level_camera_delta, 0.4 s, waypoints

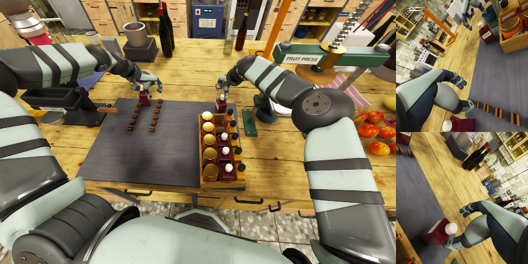R 116 464 538, 0 100 0, -25 0 97, 67, tips 12 0 104, 20 79 105, 5 79 105, -9 34 55. L -194 442 512, 0 100 0, -68 0 -74, 36, tips 13 -15 105, 20 -63 106, 6 -63 105, -8 -34 55. Base. Head 13 56. Camera 621, 0 83 56, 100 0 0

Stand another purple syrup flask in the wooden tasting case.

R501500500500500500499t500500500i500500500m500500500r500500500 L401510596501453501501t500500500i500500500m500500500r500500500 B500500500
